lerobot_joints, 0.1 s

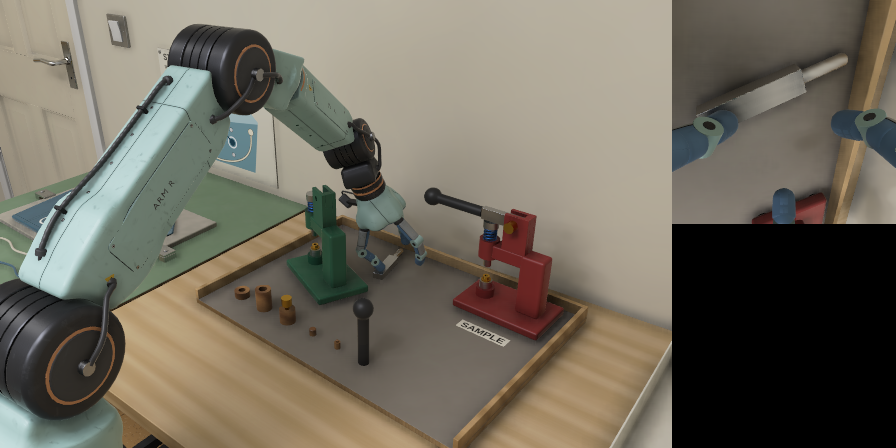R joints -4 38 81 -28 37 65, 635 -26 52, 30 -25 -92, 70 -60 39, 73, tips 0 -44 146, 39 23 146, -39 22 147. Torso joints 207. Base. Camera -285 -564 653, 71 54 -45, 59 -81 -3
{"j1.pos": -3.7, "j2.pos": 38.1, "j3.pos": 80.8, "j4.pos": -28.1, "j5.pos": 36.8, "j6.pos": 64.7, "grip.pos": 51, "thumb_x.pos": 0.0, "thumb_y.pos": -43.9, "thumb_z.pos": 146.4, "index_x.pos": 38.5, "index_y.pos": 22.6, "index_z.pos": 146.4, "middle_x.pos": -38.5, "middle_y.pos": 22.2, "middle_z.pos": 146.5, "t1.pos": 207.1, "forward.pos": 0.0, "left.pos": 0.0, "turn_left.pos": 0.0}

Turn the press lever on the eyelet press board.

{"j1.pos": -2.0, "j2.pos": 35.8, "j3.pos": 85.4, "j4.pos": -29.0, "j5.pos": 34.3, "j6.pos": 64.6, "grip.pos": 52, "thumb_x.pos": 0.0, "thumb_y.pos": -45.1, "thumb_z.pos": 146.3, "index_x.pos": 38.8, "index_y.pos": 22.8, "index_z.pos": 146.4, "middle_x.pos": -38.4, "middle_y.pos": 22.8, "middle_z.pos": 146.6, "t1.pos": 207.1, "forward.pos": 0.0, "left.pos": -0.2, "turn_left.pos": 0.0}
